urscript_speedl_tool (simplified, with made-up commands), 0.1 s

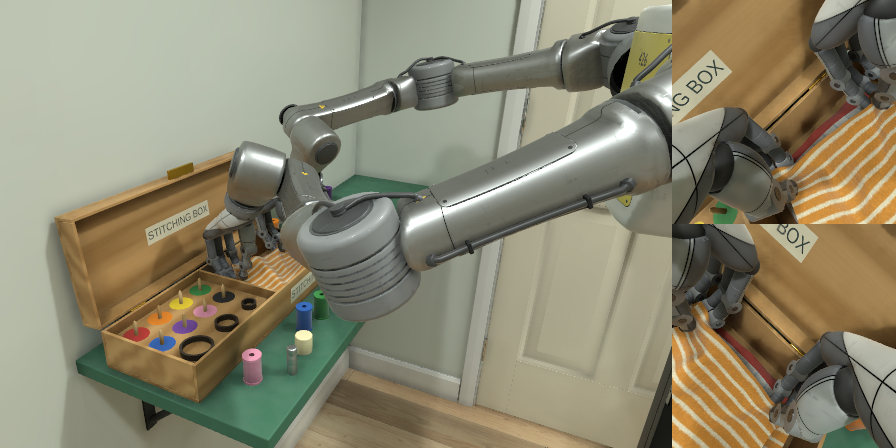R -107 449 936, 16 99 -6, -96 17 24, 0, tips 18 46 133, 26 59 136, 6 59 135, -11 53 132. L -165 448 812, 15 98 -8, 79 -17 -58, 0, tips 18 -48 132, 26 -63 135, 6 -62 134, -11 -58 131. Base. Camera 498, 1 39 92, 100 -3 0

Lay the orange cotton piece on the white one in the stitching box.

right: speedl(in_tool([0.007, 0.011, 0.011, -0.05, -0.01, 0.01]), a=5)
right: rq_move(254)
right: set_thumb([0.000, 0.000, 0.000])
right: set_index([0.000, 0.000, 0.000])
right: set_middle([0.000, 0.000, 0.000])
right: set_ring([0.000, 0.000, 0.000])
left: speedl(in_tool([-0.005, -0.010, 0.005, 0.07, -0.04, -0.01]), a=5)
left: rq_move(255)
left: set_thumb([0.000, 0.000, 0.000])
left: set_index([0.000, 0.000, 0.000])
left: set_middle([0.000, 0.000, 0.000])
left: set_ring([0.000, 0.000, 0.000])
set_base([0.000, 0.000, 0.00])
